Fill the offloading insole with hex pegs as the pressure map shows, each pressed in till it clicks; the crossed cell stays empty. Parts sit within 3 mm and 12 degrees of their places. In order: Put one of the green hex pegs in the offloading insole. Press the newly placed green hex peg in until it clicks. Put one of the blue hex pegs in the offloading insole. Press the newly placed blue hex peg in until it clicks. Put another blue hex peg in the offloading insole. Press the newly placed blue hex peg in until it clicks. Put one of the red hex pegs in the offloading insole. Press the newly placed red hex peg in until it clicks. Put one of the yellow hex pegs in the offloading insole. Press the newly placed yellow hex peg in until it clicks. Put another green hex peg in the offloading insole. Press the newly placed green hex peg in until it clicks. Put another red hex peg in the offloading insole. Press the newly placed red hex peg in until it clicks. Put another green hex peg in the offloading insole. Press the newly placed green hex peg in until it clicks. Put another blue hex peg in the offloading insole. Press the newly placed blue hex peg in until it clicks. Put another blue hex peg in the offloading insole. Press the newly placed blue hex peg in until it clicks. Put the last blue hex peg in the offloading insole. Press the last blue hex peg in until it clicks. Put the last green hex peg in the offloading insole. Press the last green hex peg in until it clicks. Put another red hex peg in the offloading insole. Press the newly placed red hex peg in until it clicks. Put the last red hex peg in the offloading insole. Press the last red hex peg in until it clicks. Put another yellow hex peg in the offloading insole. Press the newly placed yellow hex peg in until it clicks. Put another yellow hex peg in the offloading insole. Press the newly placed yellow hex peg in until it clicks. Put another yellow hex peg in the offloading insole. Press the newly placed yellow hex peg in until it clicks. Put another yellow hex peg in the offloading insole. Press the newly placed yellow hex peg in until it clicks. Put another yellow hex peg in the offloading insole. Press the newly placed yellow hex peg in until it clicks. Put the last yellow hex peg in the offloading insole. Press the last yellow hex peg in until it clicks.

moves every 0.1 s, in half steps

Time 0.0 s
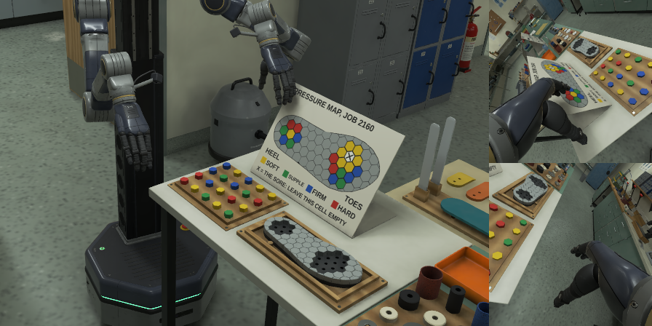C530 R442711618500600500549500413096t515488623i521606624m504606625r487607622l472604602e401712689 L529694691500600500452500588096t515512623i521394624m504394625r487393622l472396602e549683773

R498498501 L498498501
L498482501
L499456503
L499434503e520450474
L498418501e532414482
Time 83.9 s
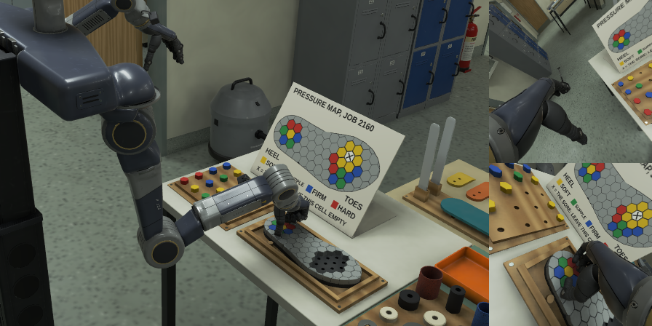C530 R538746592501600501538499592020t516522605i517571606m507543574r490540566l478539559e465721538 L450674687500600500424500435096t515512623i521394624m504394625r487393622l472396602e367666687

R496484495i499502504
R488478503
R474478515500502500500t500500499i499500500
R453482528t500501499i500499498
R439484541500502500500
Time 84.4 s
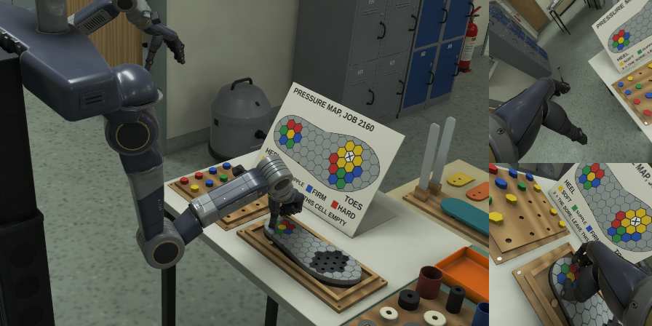C530 R533741596500600500539500592021t516521607i516573609m507543574r490540566l479539560e464722538 L450673687500600500424500435096t515512623i521394624m504394625r487393622l472396602e367666687

R426490551500504500500
R418496558i500500499
R415500560502504499500
R414500558
R414498558500504500500
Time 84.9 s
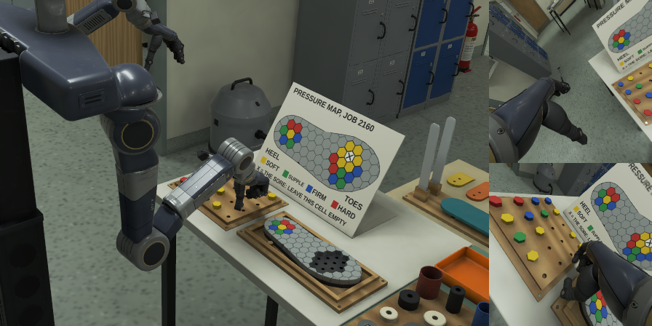C530 R510740612500600500542500591020t516522607i517572607m507543574r490540566l479539560e455723536 L450673687500600500424500435096t515512623i521394624m504394625r487393622l472396602e367666687

R415500560
R421510555500502500500
R431520547500504500500
R444522537
R457518527
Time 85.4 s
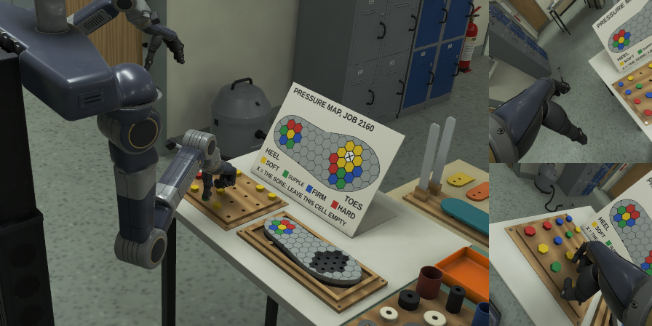C530 R490744627500600499545501589020t516522607i517572607m507543574r490540566l479539560e454723536 L450673687500600500424500435096t515512623i521394624m504394625r487393622l472396602e367666687

R472516516
R486512508
R494508502
R499502498
hold
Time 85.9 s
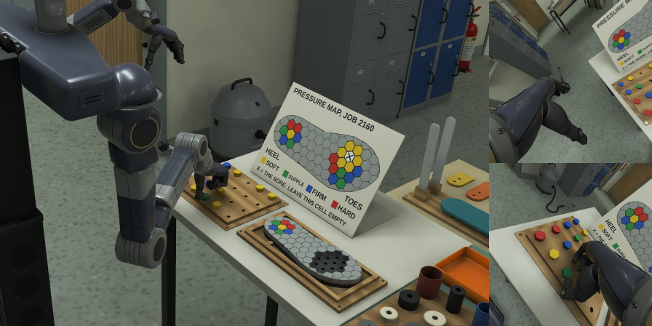C530 R486747630500600499545500589020t516522607i517572607m507543574r490540566l479539560e454723536 L450673687500600500424500435096t515512623i521394624m504394625r487393622l472396602e367666687

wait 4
R500500496
hold
R501498497
hold
R499500498t501504500i501496500
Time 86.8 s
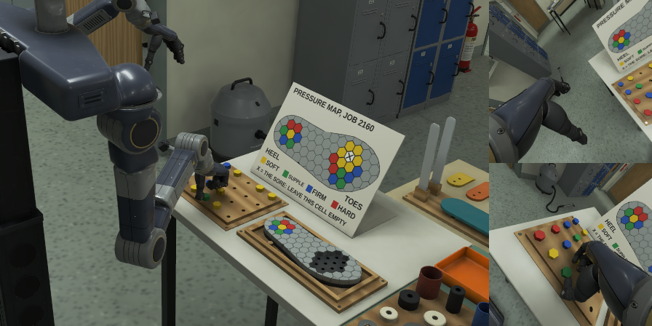C530 R486747629500600500545500589020t516522607i517572607m507543574r490540566l479539560e454723536 L450673687500600500424500435096t515512623i521394624m504394625r487393622l472396602e367666687

R499510498t501505500i501495500
R498516496500498500500
R500512496i500495500
R501504497502498499500i500495501
R499500498t500502500
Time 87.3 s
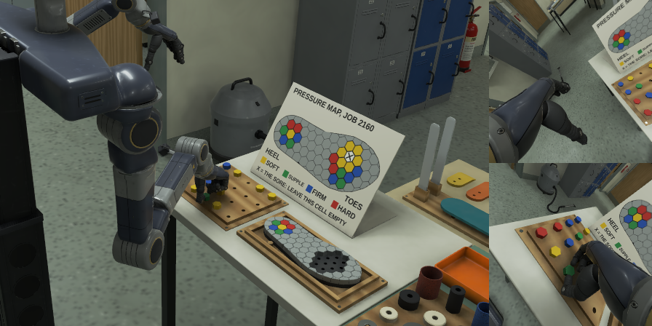C530 R486749629500600500544500590011t517527607i518564608m507543574r490540566l479539560e453723535 L450673687500600500424500435096t515512623i521394624m504394625r487393622l472396602e367666687

Rt500503500i501495500
R499498498t500504500i501494500
Rt500501499i500497499
Rt501505497i501494496m500500498r500501498l500501498
Rt501510495i502491494m500500497r500500497l501500497
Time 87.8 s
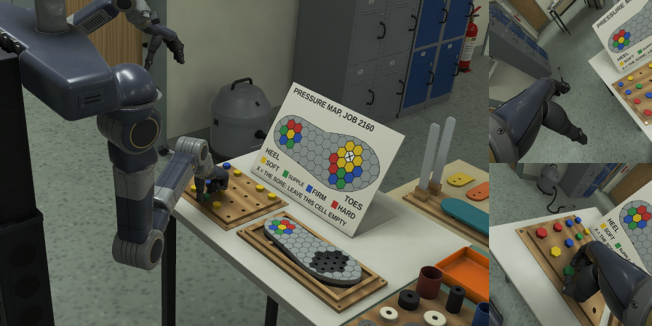C530 R486749629500600500544500590008t518529607i518562608m507543573r490540565l479539559e453723535 L450673687500600500424500435096t515512623i521394624m504394625r487393622l472396602e367666687

Rt501511495i502489494m500500497r500500497l501500497
Rt500512494i502487493m500500497r500500497l501500497
Rm500500497r500500497
Rm500500497r500500497l500500498
R499498498t501512494m500500497r500500497l500500498
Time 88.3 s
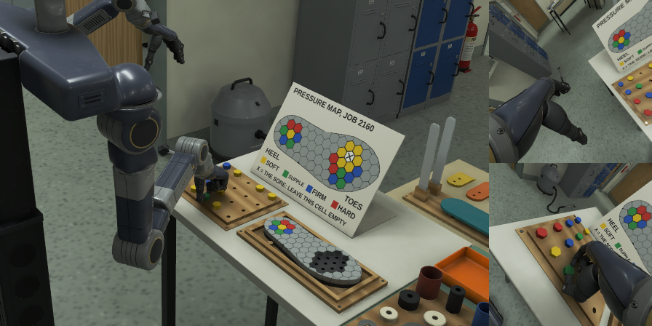C530 R486749629500600500544500590008t518530607i518562608m507543568r491540560l479539555e453723535 L450673687500600500424500435096t515512623i521394624m504394625r487393622l472396602e367666687

R499490498
R499480498m500500497r500501497l500501498
R499470498
R500464496
R510470487t500512494m500501498r499501499l500501499
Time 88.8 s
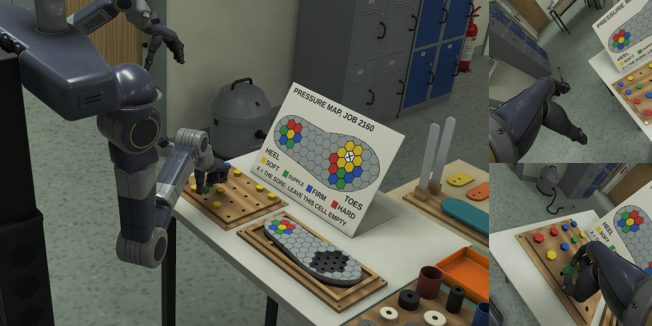C530 R486742629500600500544500590008t518530607i518562608m507543565r491541557l479540552e455723536 L450673687500600500424500435096t515512623i521394624m504394625r487393622l472396602e367666687

R520478476
R535482459
R547482446501498502500m500501499r500502499l500501499
R559488434
R567496426500498500500
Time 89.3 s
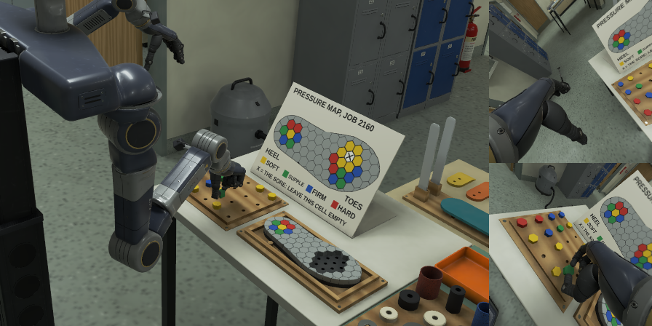C530 R499738615500600501543499590009t518530607i518562608m507545563r490543556l478542551e452723534 L450673687500600500424500435096t515512623i521394624m504394625r487393622l472396602e367666687

R570500423499496498500
R568500424
R569500426500498500500
R570500423500498500500
R570498423500498500500
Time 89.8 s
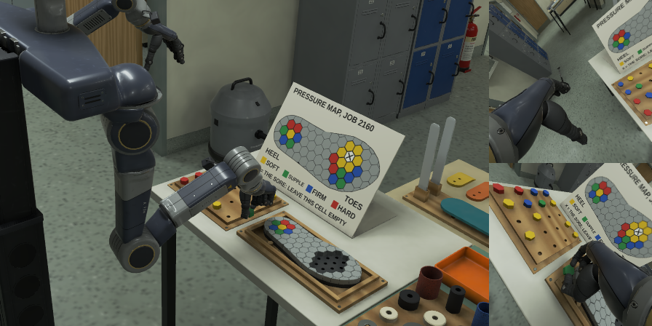C530 R518738594500600501541499591009t518530607i518562608m507545563r490543556l478542551e451723535 L450673687500600500424500435096t515512623i521394624m504394625r487393622l472396602e367666687

R570500423500498500500
R570500425502498499500
R569500426502498499500
R568498424500498500500
R568498424499498498500e559492495
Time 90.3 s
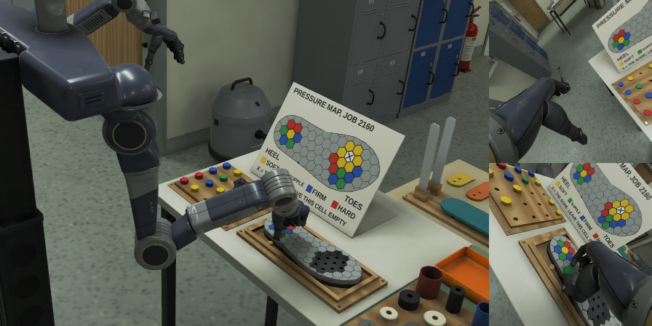C530 R538738573500600502538498592009t518530607i518562608m507545563r490543556l478542551e462722537 L450673687500600500424500435096t515512623i521394624m504394625r487393622l472396602e367666687

R568500424499498498500
R568500424500498500500
R562502431500498500500
R554506438500498500500
R543506452
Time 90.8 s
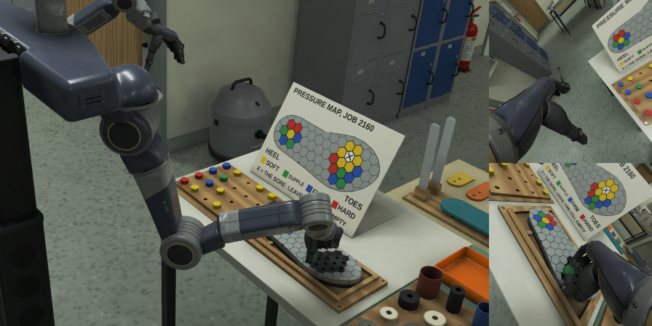C530 R555739555500600503536497593009t518530607i518562608m507545563r490543556l478542551e478718534 L450673687500600500424500435096t515512623i521394624m504394625r487393622l472396602e367666687

R532504463
R520504476499500498500
R510504487
R502502495
Rt499512493
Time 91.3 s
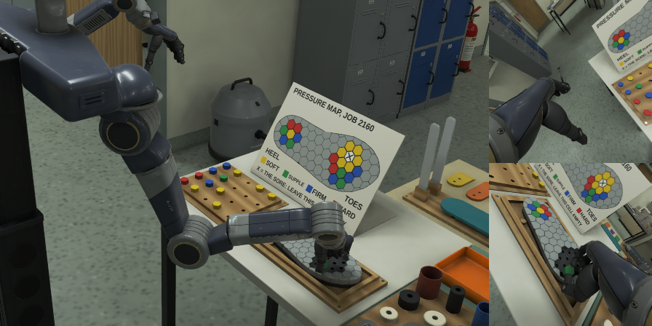C530 R559741550501600502536497593009t518530607i518562608m507545563r490543556l478542551e482716532 L450673687500600500424500435096t515512623i521394624m504394625r487393622l472396602e367666687

hold
hold
hold
hold
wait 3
R497506499505492502500
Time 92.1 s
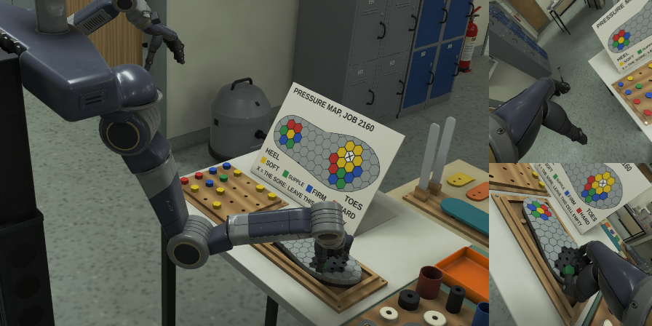C530 R559741550501600502536498593009t518530607i518562609m507545563r490543556l478542551e482716532 L450673687500600500424500435096t515512623i521394624m504394625r487393622l472396602e367666687

R497514499508488503500
R499518498
R499516498501498502500
R497512497
R497508497
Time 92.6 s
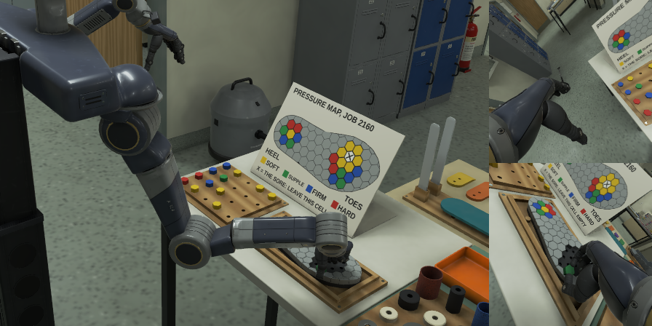C530 R559745550499600506531495595009t518530607i518562609m507545563r490543556l478542551e483715532 L450673687500600500424500435096t515512623i521394624m504394625r487393622l472396602e367666687

R497506499
hold
hold
Rt500509495i502489495
R497500499t500503499i501496499
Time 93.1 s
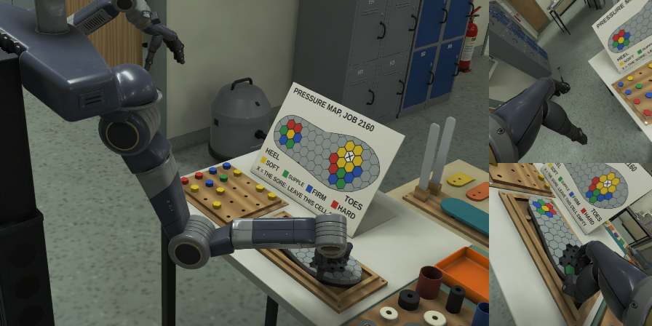C530 R559745550499600506531495595009t517530607i518562609m507545563r490543556l478542551e483715532 L450673687500600500424500435096t515512623i521394624m504394625r487393622l472396602e367666687

Rt500499500i500501500
R499496498t500497500i500502500
R498488496499500498500t500496500i499504500
R497482493497500497500t499495501i499504500
R492486482495500498500t499494500i499508499m500499505r500498504l500498504
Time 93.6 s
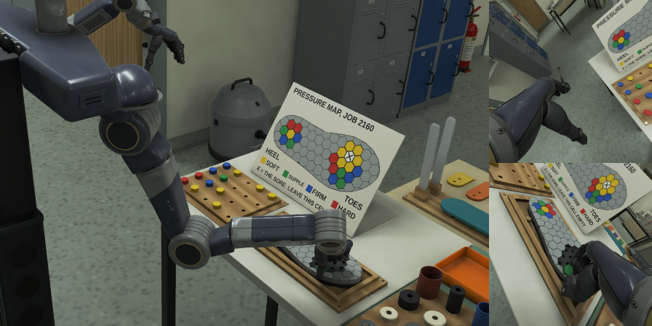C530 R559743549500600504531496595016t517525607i517567609m507545563r490543556l478542551e483715532 L450673687500600500424500435096t515512623i521394624m504394625r487393622l472396602e367666687

R490494472494500500500m500498507l500499503
R492504475494500500500t500498499m500498507r500498507l501498506
R496510486m500500506r500500504l500500503
R498518494m500500504r500500504l500500503
R497524497m499500503l500500502
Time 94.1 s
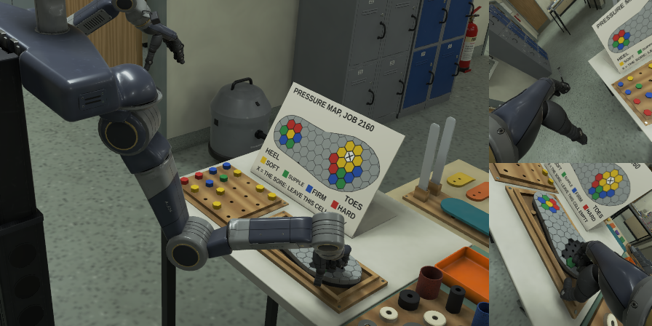C530 R558745545500600501531499595021t517522606i517572606m507543573r490541564l478540557e482716531 L450673687500600500424500435096t515512623i521394624m504394625r487393622l472396602e367666687

R497528497i500500501r500500502
R497530497498500501500
R498526494i499500503r500499501l501500501
R496520495i499501504r500499501
Ri499501505l500499501
Ri499502506l500499501
Ri499502506
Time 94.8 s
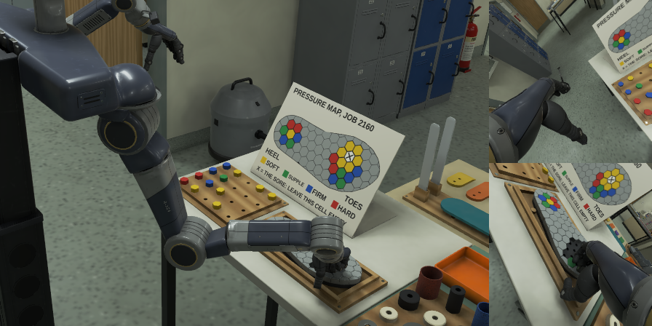C530 R558746545501600502531498595020t517522606i517571605m506543574r490540566l479539560e482716531 L450674687500600500424500435096t515512623i521394624m504394625r487393622l472396602e367666687

R496516495i499502506
R496498495i499503506
R493480499i499503506
R489478511i499503504
R483480527i500500499
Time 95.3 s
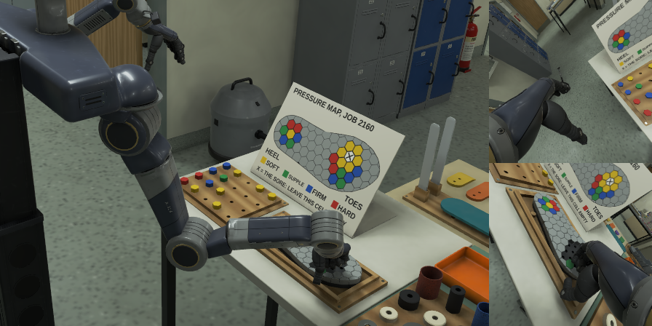C530 R557743546500600500531500595022t517522606i516574612m506543574r490540566l479539560e482716531 L451673687500600500424500435096t515512623i521394624m504394625r487393622l472396602e367666687

R468482548i501498496
R459484567
R452490581
R447498590
R446500594
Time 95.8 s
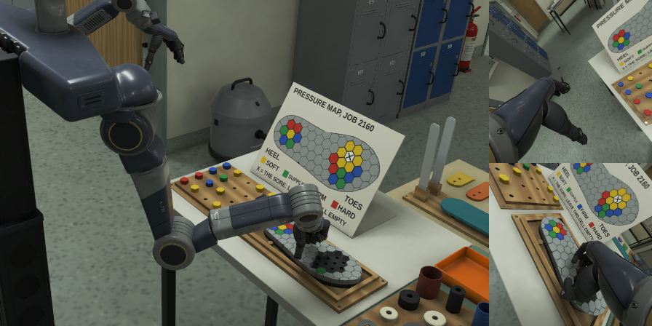C530 R546740565500600500531500595020t517522606i517572608m506543574r490540566l479539560e472720536 L450673687500600500424500435096t515512623i521394624m504394625r487393622l472396602e367666687

R446500592
R446500592500498500500
R446500592
R446498592
R446498592
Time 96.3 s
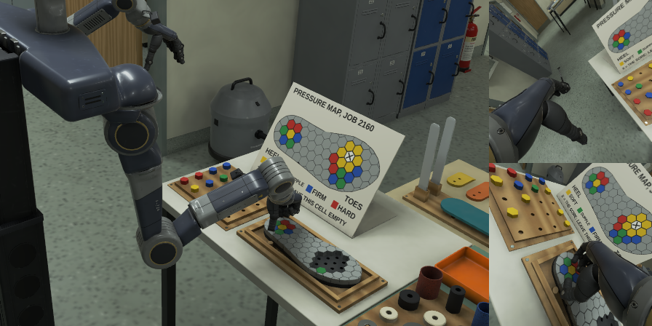C530 R531740592500600499530501595020t517522606i517572608m506543574r490540566l479539560e463722538 L450673687500600500424500435096t515512623i521394624m504394625r487393622l472396602e367666687

R446500592
R446500592
R446500592
R447498592502498499500
R447498592
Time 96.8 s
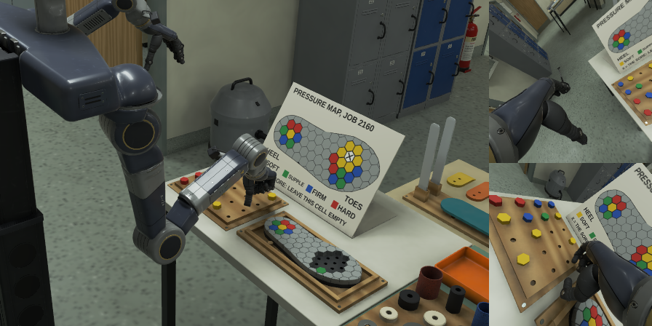C530 R516740619500600499530501596020t517522606i517572608m506543574r490540566l479539560e464721542 L450673687500600500424500435096t515512623i521394624m504394625r487393622l472396602e367666687

R446500592
R446500592
R446498592
R446498592
R447500590
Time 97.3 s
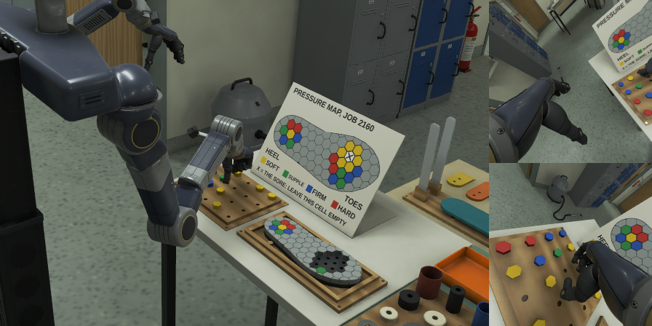C530 R501740645500600499529501596020t517522606i517572608m506543574r490540566l479539560e471718553 L450673687500600500424500435096t515512623i521394624m504394625r487393622l472396602e367666687

R452510581
R459518572
R467520555503498501500
R476518541
R484516524
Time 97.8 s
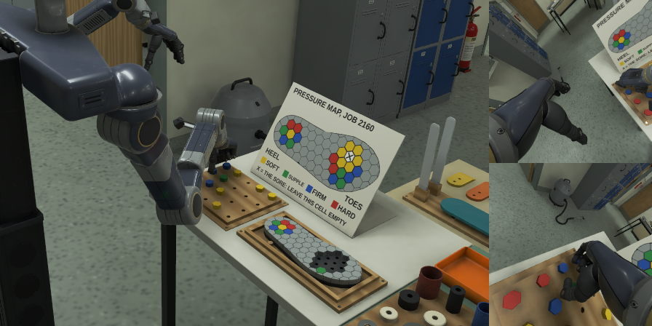C530 R490745665500600500529500596020t517522606i517572608m506543574r490540566l479539560e473713565 L450673687500600500424500435096t515512623i521394624m504394625r487393622l472396602e367666687

R491512510e505494507
R497506503
hold
hold
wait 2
R500498496
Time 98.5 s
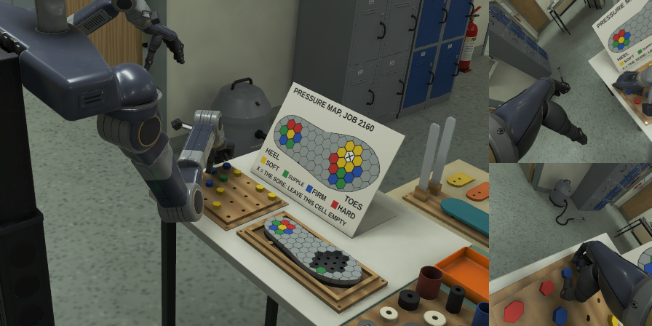C530 R489747666500600500529500596020t517522606i517572608m506543574r490540566l479539560e473713565 L450673687500600500424500435096t515512623i521394624m504394625r487393622l472396602e367666687

R502498495
hold
hold
R500500496i500499500
R500508496500498500500t501504500i501495500
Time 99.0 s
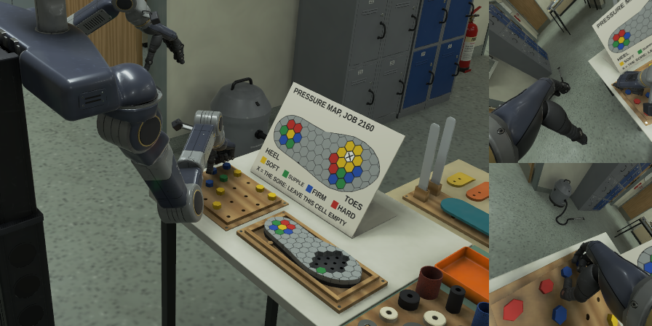C530 R490747666500600500528500596020t517522606i517571608m506543574r490540566l479539560e473713565 L450673687500600500424500435096t515512623i521394624m504394625r487393622l472396602e367666687

R498514496500496500500
R498512496t500504500i500495500
Rt500503500i500495500
Ri500495500
R499498498t500502500i500495500
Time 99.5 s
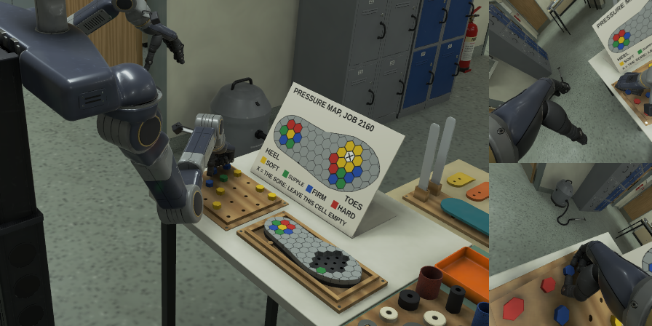C530 R489749666500600500527500596010t517528606i518563608m506543574r490540566l479539560e473713564 L450673687500600500424500435096t515512623i521394624m504394625r487393622l472396602e367666687

Rt501503500i501495500
Rt501504500i501494500
Rt500501499i500497498l500500499
Rt500506497i501494496m501501498r500501498l500500498
Rt501511495i502490493m501500497r500500497l501500497
Ri502489494m500500497r500500497
